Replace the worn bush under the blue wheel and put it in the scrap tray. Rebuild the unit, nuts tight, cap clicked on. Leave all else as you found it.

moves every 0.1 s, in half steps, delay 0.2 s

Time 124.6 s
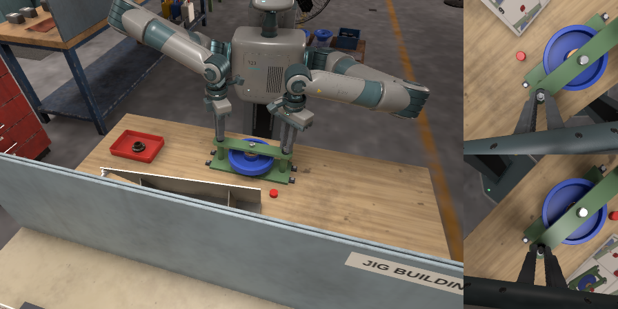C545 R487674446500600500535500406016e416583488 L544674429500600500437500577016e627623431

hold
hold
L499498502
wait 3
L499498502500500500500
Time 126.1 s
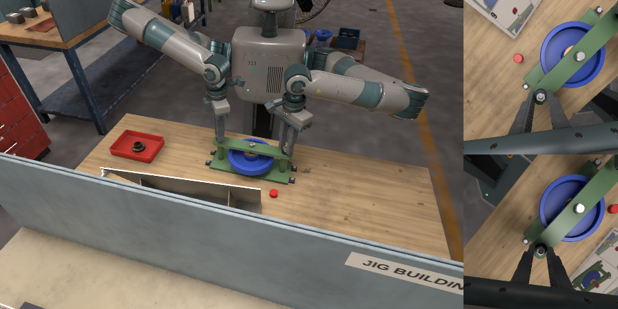C545 R486674446500600500530500405027e416582488 L544674429500600500441500581027e627624431

R501496503500448500500 L501500503500448500500e508460512
R499498502500404500500 L502500501500404500500
R499500502500372500500 L502498501498372499500
R499500502500358500500e478552476 L502498501500358500500e506464511
R500500500500354500500 L500498500500354500500
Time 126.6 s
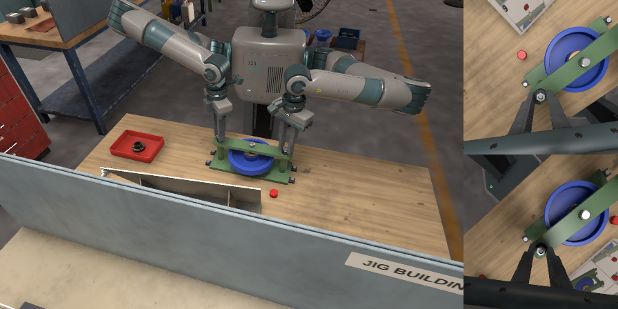C545 R487674446500600500551500414027e415584487 L544674429500600500424500566027e628620432

R502498501500352500500 L501498503500352500500
R502498501498352499500e485548479 L501498503500352500500e502466512
R501498503498354499500 L501498503500352500500
R501498503498358499500 L499498502500356500500e499478508
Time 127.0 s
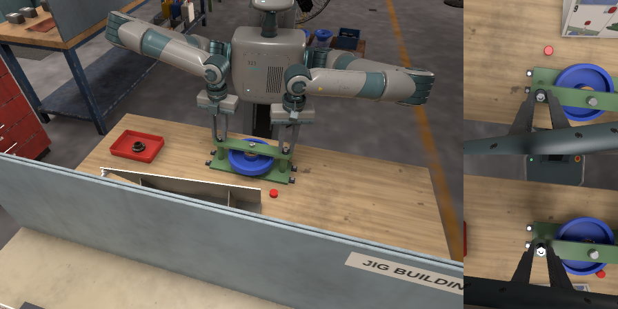C545 R486674446500600500597500478027e411592483 L544674429500600500400500490027e629614434

R501498503500360500500 L499498502500360500500
R501500503500360500500e492542482 L499498502500360500500
R499500502500358500500 L502498501500358500500
R499498502500354500500 L501498503500354500500e497462514
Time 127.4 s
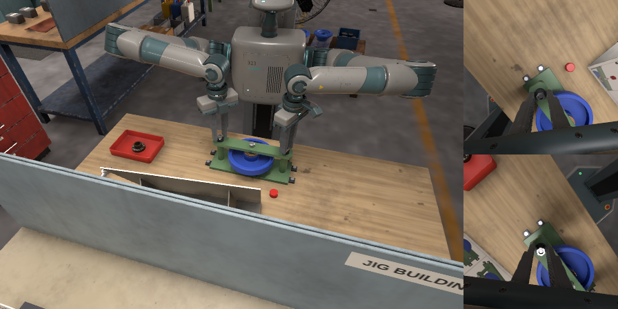C545 R487674446500600500583500556027e409600480 L544674429500600500439500421027e629609436

R501498503500352500500 L501498503500352500500
R501498503500352500500e496540483 L501498503500352500500
R499500502500352500500 L501498503500352500500e493460517
R499500502500352500500 L501498503500352500500
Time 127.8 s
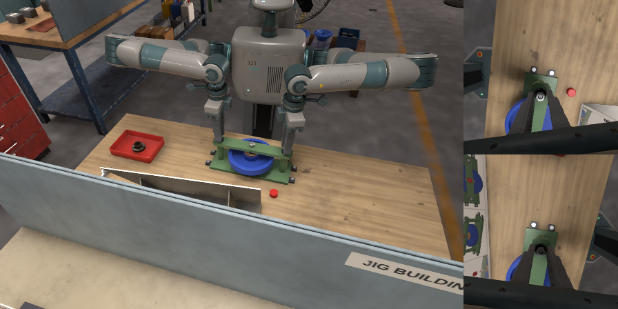C545 R487674446500600500516500599027e408606478 L544674429500600500516500401027e629603438

R501498503500352500500 L499496502500352500500e490456520
R501498503500352500500 L499498502500352500500
R502498501500352500500e502538484 L499498502502352501500e486456523
R499500502499352502500 L501498503502352501500
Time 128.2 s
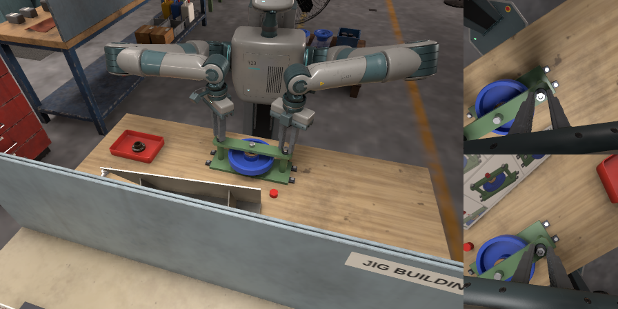C545 R486674446500600500438500578027e407612475 L544674429500600500584500446027e628596441

R501500503500352500500e502534486 L502498501500352500500
R501500503500352500500 L502498501500352500500
R501498503500354500500 L501498503500354500500e479450526
R499498502498372499500 L501498503500372500500
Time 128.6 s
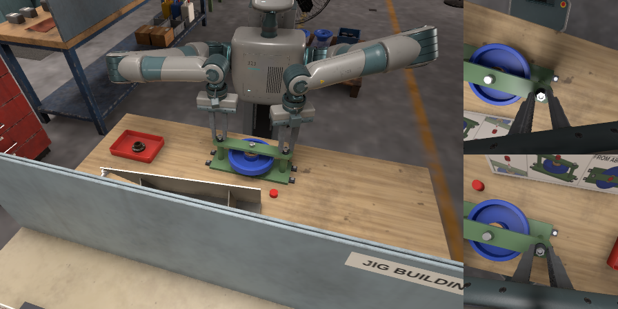C545 R486674446500600500400500506027e407618473 L544674429500600500597500526027e626589445

R499498502498398499500 L501498503500398500500
R501498503500436500500 L501498503500434500500
R502500501499466502500
R502498501 L502498501
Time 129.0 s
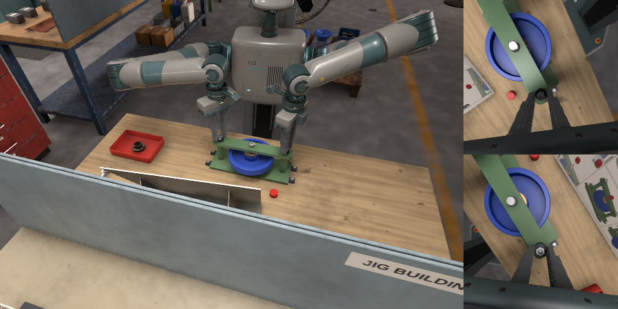C545 R486674446501600500422501437027e407624471 L544674429500600500553500585027e623581450

R502498501499496502473 L502498501500498500473
R501498503500500500500
hold
L500498500498500499500
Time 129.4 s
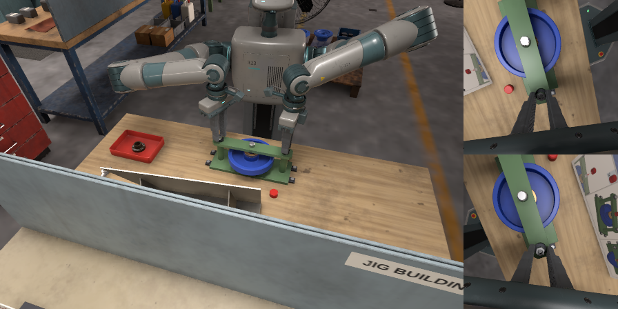C545 R487674446500600500433500426016e408625470 L544674429500600500540500592016e622580450

R499498502500506500500e498492504 L500498500497504501500
R499498502500540500500 L500498500497540501500
R499500502500584500500 L500498500499584502500e512532481
R499500502500620500500 L500498500500620500500
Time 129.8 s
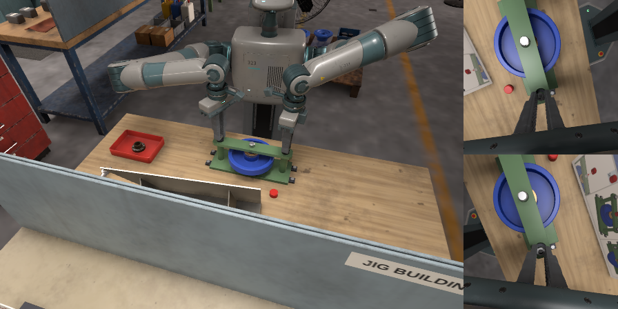C545 R487674446500600500432500426016e408625471 L544674429500600500541500591016e622580450

R499500502500636500500 L500498500500636500500
R499500502500642500500e497468512 L500498500500640500500e517552470
R499500502500642500500 L500498500499642502500
R499500502500644500500 L500498500499642502500e513548475
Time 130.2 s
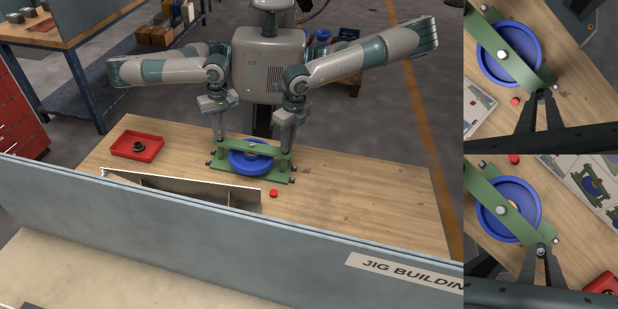C545 R487674446500600500402500482016e407620473 L544674429500600500588500548016e625588446

R499500502500642500500 L500498500499644502500
R499500502500642500500e501466513 L500498500499642502500
R499500502500642500500 L500498500499642502500
R499500502500642500500 L500498500499642502500e507544479
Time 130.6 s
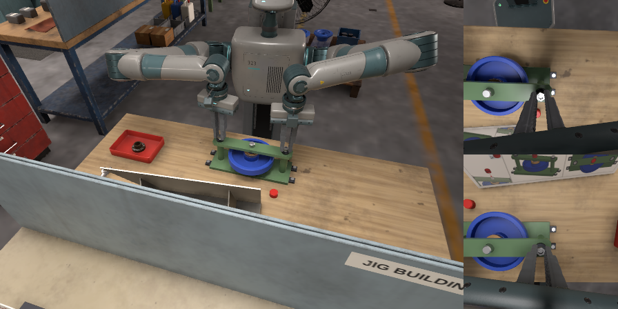C545 R487674446500600500419500559016e407614475 L544674429500600500595500470016e628595442

R499500502500644500500 L500498500499642502500
R499500502500644500500e505464513 L500498500497642501500
R499500502500642500500 L500498500497644501500
R499500502500642500500 L500498500497644501500e504540484
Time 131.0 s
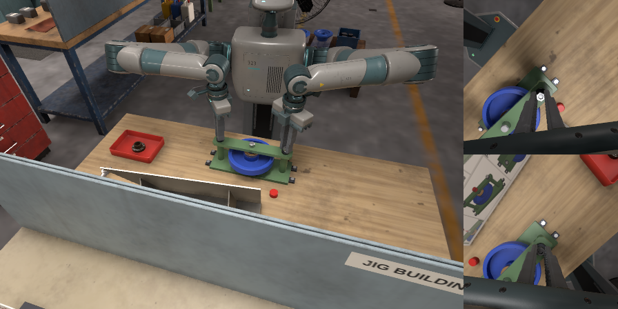C545 R487674446500600500476500597016e407609476 L544674429500600501554501416016e628601439

R499500502500642500500 L500498500500642500500
R499500502500642500500e509460515 L500498500500642500500e499534487
R499500502500642500500 L500498500500642500500
R499500502500642500500 L500498500499642502500
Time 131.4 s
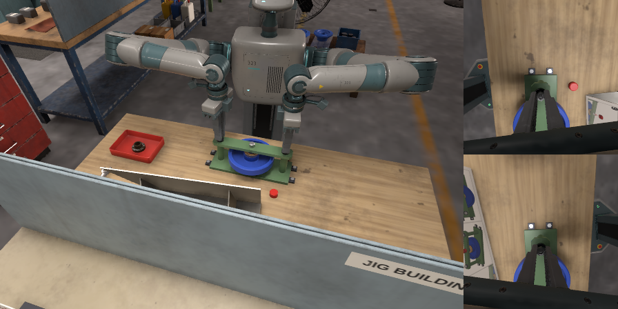C545 R487674446500600500554500584016e408603479 L544674429500600500476500403016e629607437

R499500502500644500500e514458514 L500498500499642502500e499538487
R499500502500644500500 L500498500499642502500
R499500502500642500500 L500498500499642502500
R499500502500642500500e521456517 L500498500499644502500e497534490
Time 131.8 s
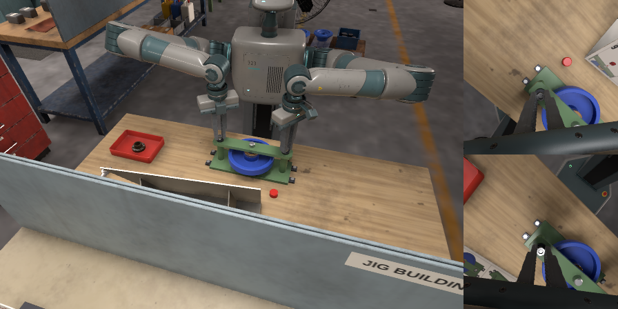C545 R487674446500600500598500520016e410597482 L544674429500600501413500450016e628613434

R499500502500642500500 L500498500499644502500
R499500502500642500500 L500498500499642502500
R499500502500638500500e525454517 L500498500499638502500e495530491
R499498502500602500500 L500498500499602502500
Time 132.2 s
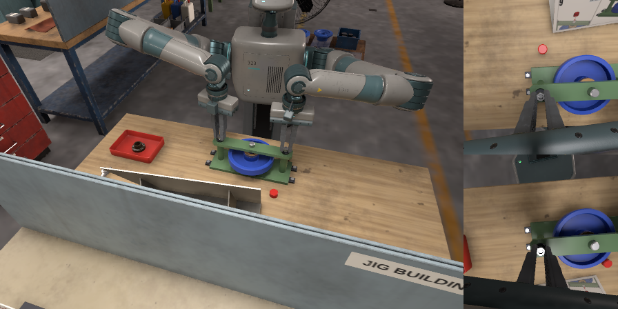C545 R487674446500600500576500435016e414587486 L544674429500600501407500538016e628620432

R499498502500558500500
hold
hold
R499498502500502500500 L500498500498502499500
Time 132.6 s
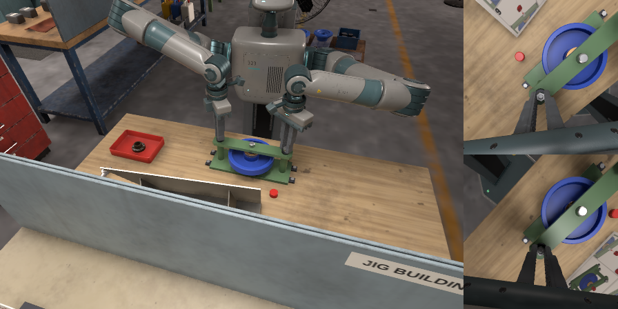C545 R487674446500600500533500406016e416583487 L544674429500600500438500579016e627622432

hold
hold
hold
L499498502500500500500
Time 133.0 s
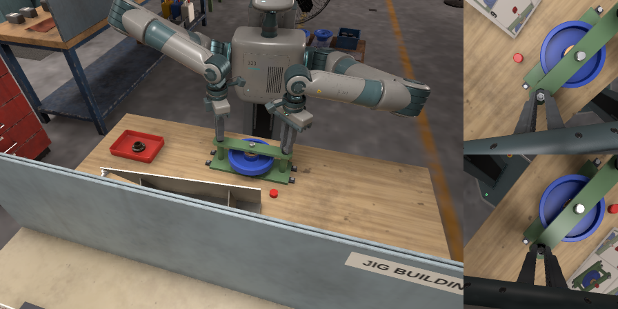C545 R487674446500600500530500405016e416582488 L544674429500600500441500581016e627622432

hold
hold
hold
L499498502500500500500
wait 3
R499498502500500500511 L499498502500500500511
hold
hold
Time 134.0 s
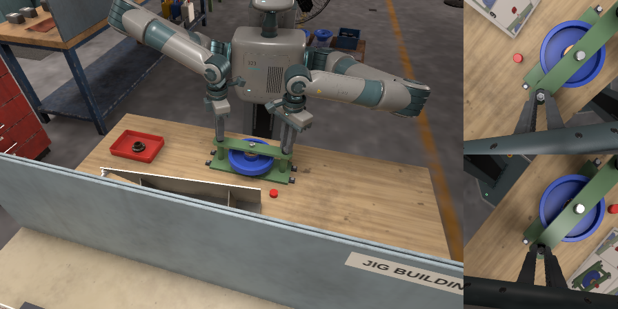C545 R487674446500600500530500405016e416582488 L544674429500600500442500581022e627622432

hold
R501498503500492500500 L501498503500492500500e499492502
R501498503500452500500 L501498503498452499500e506464511
R501500503500408500500 L502498501498406499500e509454515
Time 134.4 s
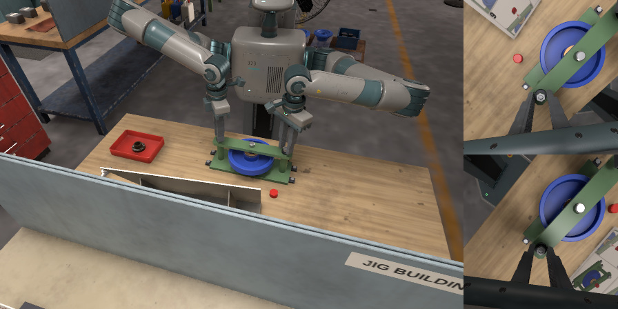C545 R486674446500600500530500405027e416582488 L544674429500600501442500581027e627622431

R499500502500374500500 L500498500498372499500
R499498502500360500500 L500498500499358502500e505462513
R500498500500354500500 L499498502499354502500
R502498501500352500500e483548478 L501498503500352500500e503462514
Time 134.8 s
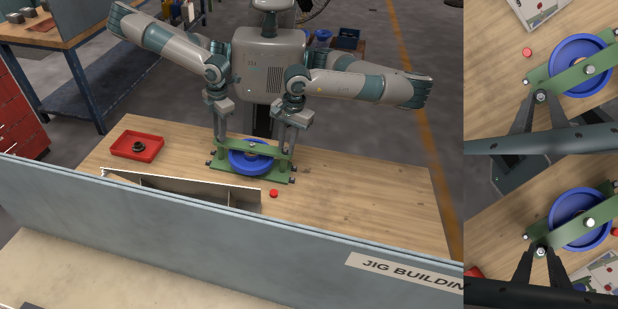C545 R486674446500600500572500431027e413589485 L544674429500600500410500543027e628615434

R501498503500356500500 L501498503500356500500e501476509
R501500503500360500500 L501498503500360500500
R499500502500360500500 L501498503500360500500
R500500500500358500500e488542482 L499498502500358500500
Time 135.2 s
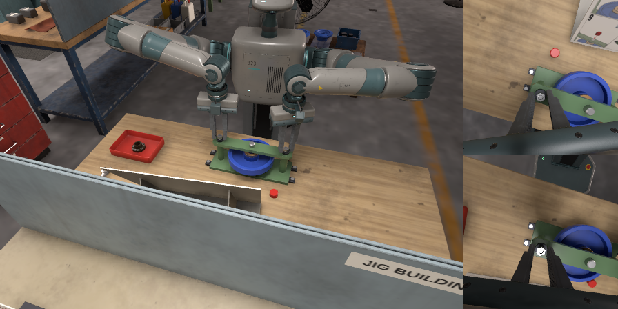C545 R487674446500600500600500496027e411595482 L544674429500600500404500472027e629610436

R499498502500354500500 L499498502500354500500
R501498503500352500500 L501498503500352500500e497462514
R501498503500352500500 L501498503500352500500
R501498503500352500500 L502498501500352500500e495458517
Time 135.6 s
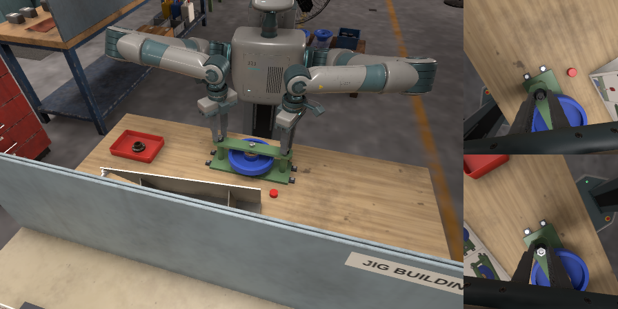C545 R486674446500600500565500576027e408603479 L544674429500600500463500407027e629605438

R499500502500352500500 L500498500500352500500
R499500502500352500500e495540485 L499498502500352500500e492458520
R501500503500352500500 L501496503500352500500
R501498503500352500500 L501496503500352500500e489456521
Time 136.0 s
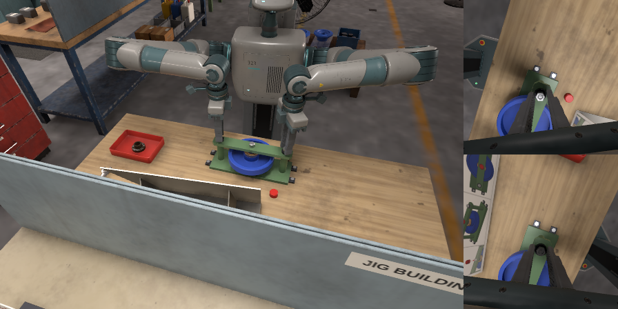C545 R486674446500600500497500600027e408608477 L544674429500600500534500406027e628600440

R501498503500352500500 L501496503500352500500
R502498501500352500500e500536485 L499498502500352500500e486454523
R499500502500352500500 L501498503500352500500
R501498503500352500500 L501498503500352500500e482450527
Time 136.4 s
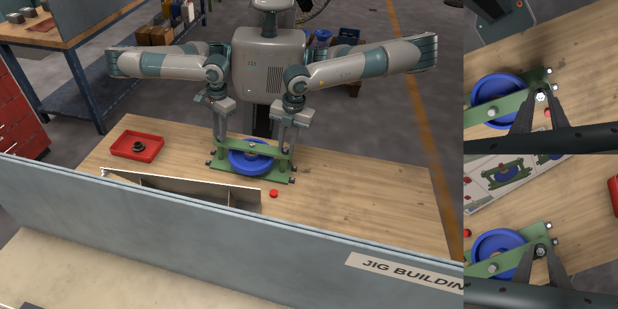C545 R486674446500600500418500557027e407616474 L544674429500600500596500472027e626590445

R501498503499352502500 L501498503499352502500
R501498503499354502500e504532484 L499498502499354502500e476448531
R502498501499372502500 L499498502500370500500
R499500502500394500500 L502498501500394500500
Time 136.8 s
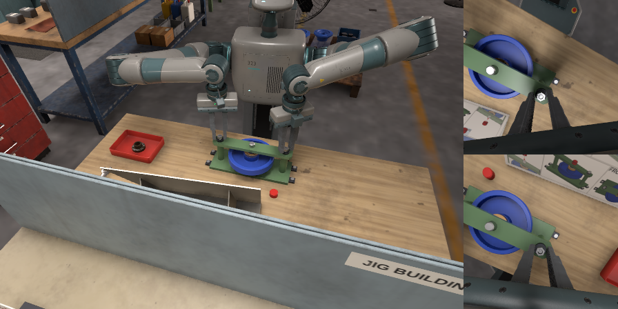C545 R486674446500600500403500477027e407622472 L544674429500600500585500553027e623582449

R499498502500430500500 L502498501500430500500
hold
hold
R502500501500496500473 L501498503500496500473
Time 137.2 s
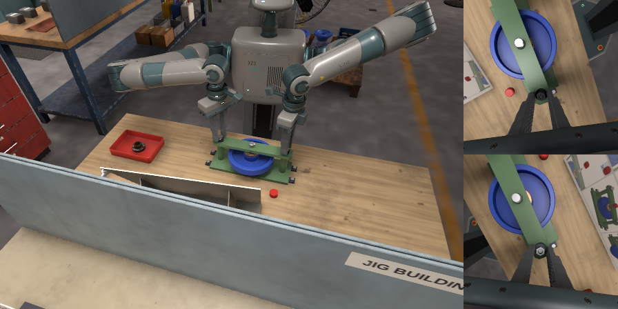C545 R486675446500600500428500430027e407625471 L544674429500600500545500589027e621577452

hold
R500500500
hold
R500500500500504500500 L500498500500504500500
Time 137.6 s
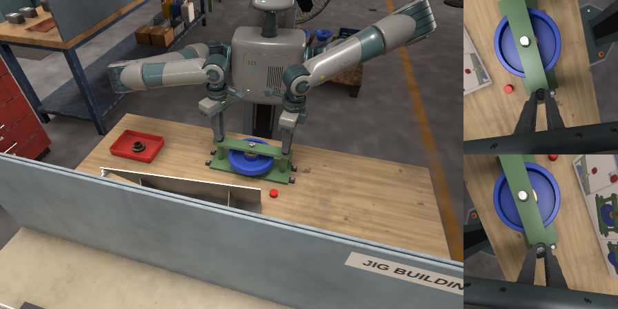C545 R487674446500600500433500426016e407625471 L544674429500600500540500592016e621577453

R500500500500538500500e498486506 L500498500500538500500
R500500500500582500500 L500498500500580500500e513530479
R500500500499618502500 L500498500499616502500
R500500500499636502500 L500498500499634502500
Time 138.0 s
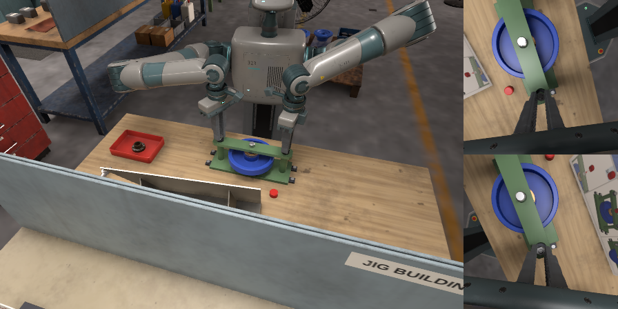C545 R487674446500600500426501433016e407625471 L544674429500600500549500587016e621577452

R500500500500642500500 L500498500499640502500e522554468
R500500500500644500500 L499498502499642502500
R498500499500644500500e499466513 L499498502500642500500
R498500499500644500500 L500498500500642500500
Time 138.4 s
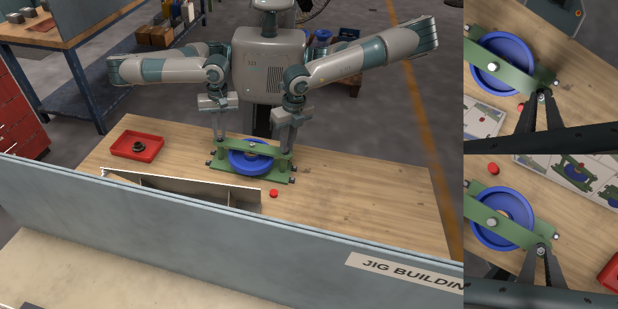C545 R487674446500600500400500500016e407620473 L544674429500600500595500532016e624585448

R498500499499644502500 L500498500500642500500e511548474
R498500499499644502500 L500498500499642502500
R498500499499644502500e504464512 L500498500500642500500e508544480
R497500501499646502500 L500498500500642500500
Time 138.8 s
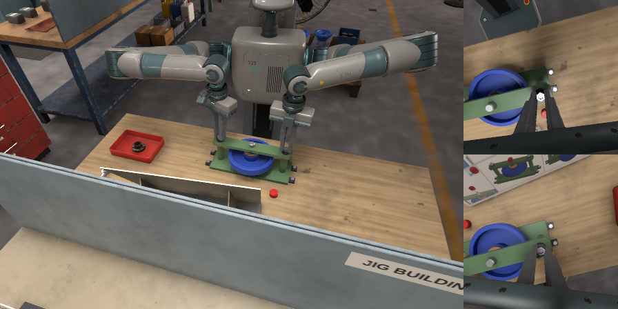C545 R487675446500600500430500572016e407614475 L544674429500600500589500454016e627593443

R497500501499646502500 L500498500500642500500e506542481
R497500501500644500500 L500498500499642502500
R497500501500644500500e507462514 L500498500499642502500e505540483
R497500501500644500500 L500498500499642502500
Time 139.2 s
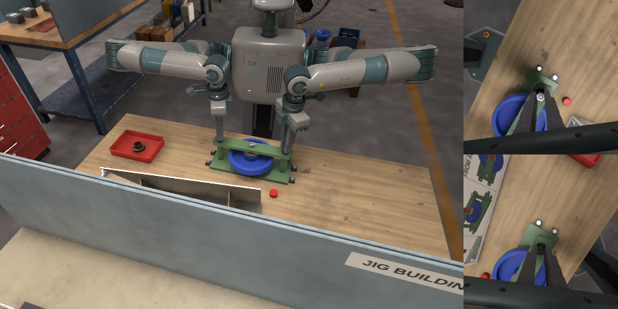C545 R487675446501600500514500599016e408607477 L544674429500600500518500402016e628601439

R497500501502644501500 L500498500497644501500
R497500503502644501500e512460513 L500498500497644501500e500538485
R497500503502646501500 L500498500497642501500
R497500503499646502500 L500498500499642502500
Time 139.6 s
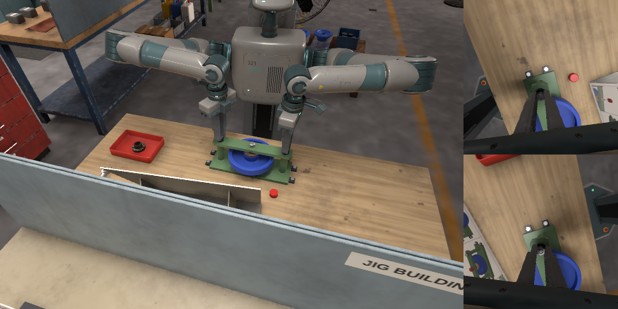C545 R487675446501600500581499559016e409601480 L544674429500600500441500419016e629608436

R498500504501644503500e517456516 L500498500500642500500e499536487
R498500504502644501500 L500498500500642500500
R498500504502644501500 L500498500499642502500
R498500504502644501500e522454515 L500498500499642502500e498534488
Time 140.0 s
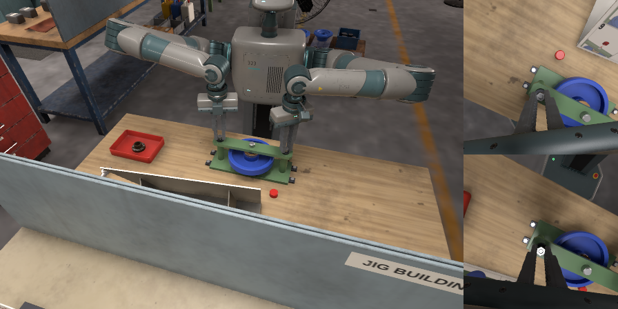C545 R487675446501600500600499492016e410596482 L544675429500600501403500476016e629612435

R499500502502644501500 L500498500499642502500
R499500502502640501500 L500498500499640502500
R499500502500606500500 L500498500499606502500
R499500502499562502500 L500498500499564502500
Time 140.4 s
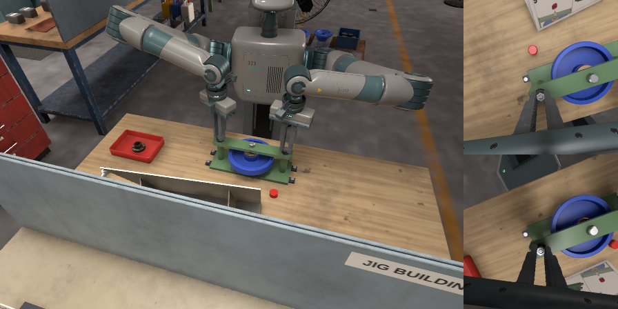C545 R487675446501600500563499422016e413588485 L544675429500600500415500553016e628618433

Le500502500
hold
R499498502500502500500
hold
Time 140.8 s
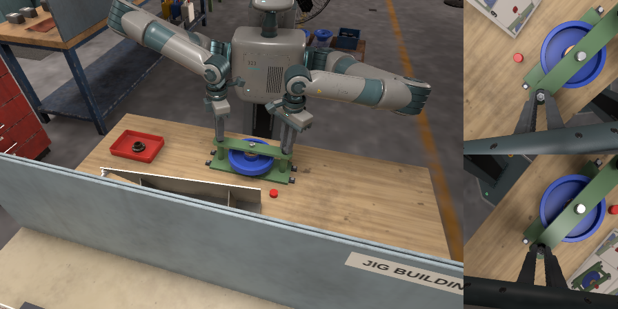C545 R486675446500600500531500405016e415584487 L544675429500600500441500581016e628621432

hold
L499498502500500500500
hold
hold
hold
L499498502500500500500
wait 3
R501498503500500500511 L499498502500500500511
hold
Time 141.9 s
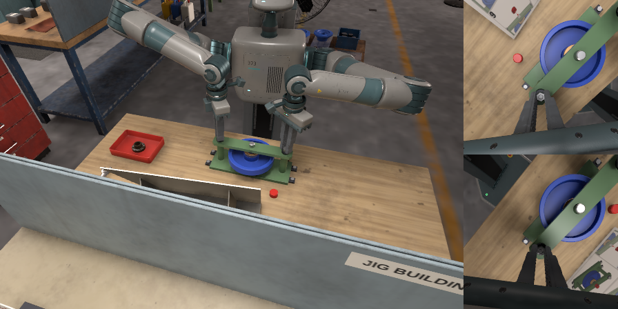C545 R486675446500600500530500405016e415584487 L544675429500600500442500581016e628621432

hold
hold
R501500503500494500500 L501498503500494500500
R499500502500460500500 L501498503500458500500e504480506
R499500502500418500500 L502498501500414500500
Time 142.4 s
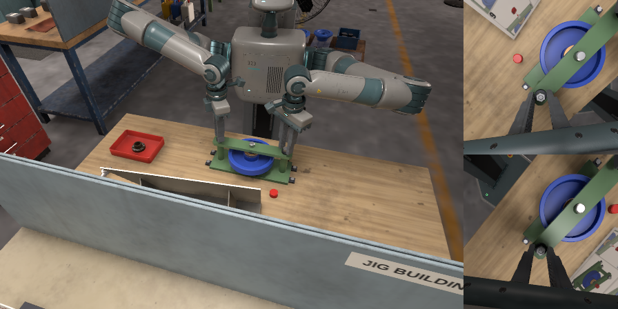C545 R486675446500600500530500405027e415584487 L544675429500600500442500581027e628620432

R499498502500382500500 L500498500498378499500e504460512
R499498502500362500500 L500498500500362500500
R501498503500354500500e483550478 L499498502500356500500
R502498501500352500500 L501498503500352500500e502468512
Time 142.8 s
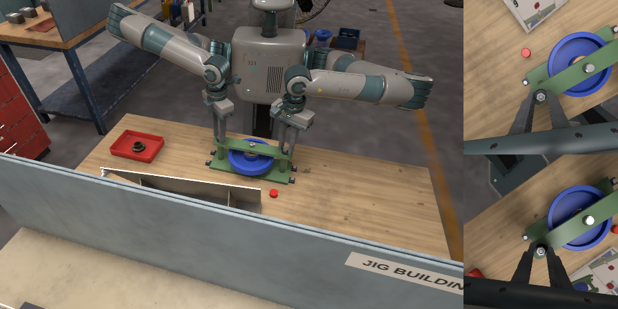C545 R486675446500600500562500421027e413588485 L544675429500600500416500555027e628617433

R502498501498352499500 L501498503500352500500
R501498503498352499500 L501498503500352500500e499464513
R499500502498352499500 L501498503500352500500
R499500502500352500500e491544481 L499498502500352500500e496460516
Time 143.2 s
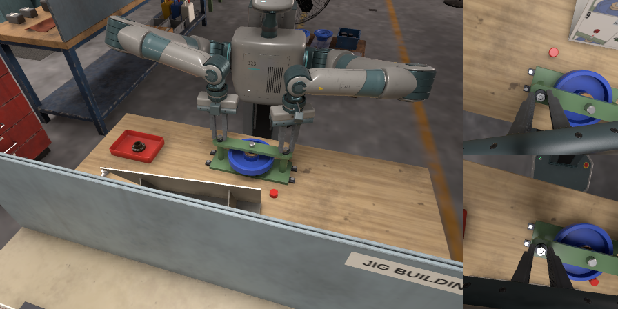C545 R487675446500600500600500492027e411595482 L544675429500600500403500476027e629611435

R499500502500352500500 L501498503500352500500
R501498503500352500500 L501498503500352500500e493458517
R501498503500352500500 L501498503500352500500
R501498503500352500500e496540483 L499498502500352500500e491458518
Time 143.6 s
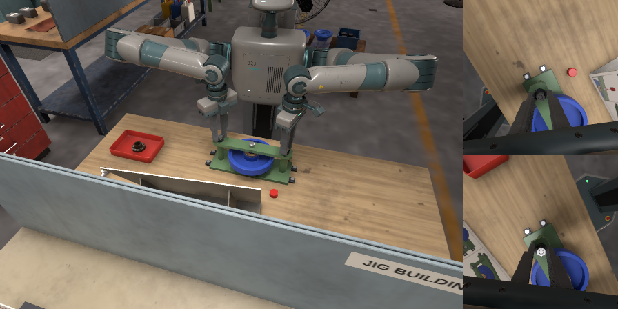C545 R486675446500600500573500569027e408602479 L544675429500600500453500412027e629604438

R500500500500352500500 L501498503500352500500
R499500502500352500500 L500498500500352500500e490456520
R501498503500352500500 L502498501500352500500
R501498503500352500500e500536485 L501498503500352500500e486454523
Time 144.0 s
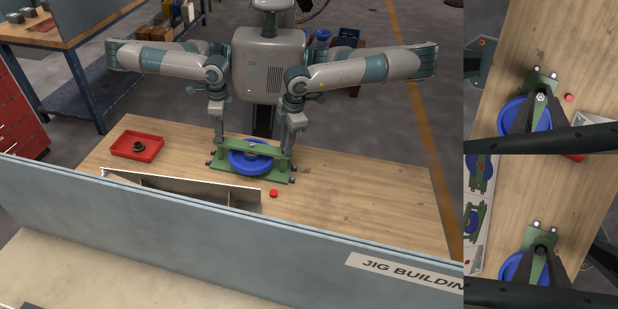C545 R486675446500600500497500600027e407609477 L544675429500600500534500406027e628597441

R501498503500352500500 L501498503500352500500
R501500503500352500500 L501498503500352500500e483452525
R501498503498352499500 L499496502500352500500
R501500503498352499500e502534486 L499498502500352500500e477448529
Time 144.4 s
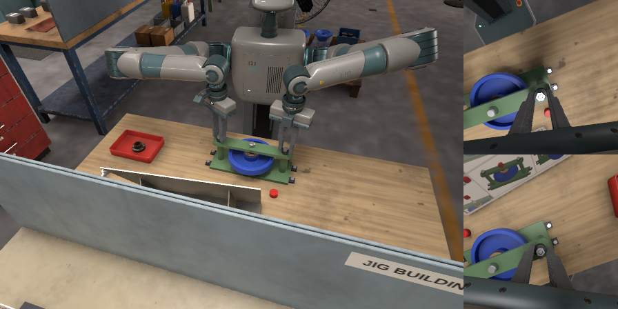C545 R486675446500600500424500565027e407615474 L544675429500600500593500462027e626590445

R499498502500352500500 L499498502500352500500
R499498502499354502500 L501498503499354502500e474448532
R502498501499372502500 L502498501499370502500
R502500501499394502500 L502498501499394502500
